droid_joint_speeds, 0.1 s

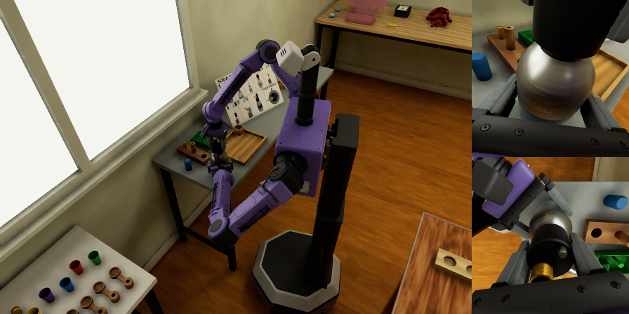R joints 147 2 33 107 -10 -56 156, 446 -55 204, 0 0 -100, 99 -10 0, 58. L joints 53 45 91 117 9 18 39, 445 -54 99, 41 -84 -36, -90 -44 0, 89. Torso joints 768. Base. Camera -34 1070 1253, 24 -69 -68, -96 -29 -5

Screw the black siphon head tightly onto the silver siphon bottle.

[0.01, -0.02, 0.01, 0.00, 0.01, -0.01, 0.02, 0.47, -0.01, 0.03, 0.01, 0.02, -0.01, -0.01, 0.01, 0.14, 0.000, 0.000, 0.000, 0.00]
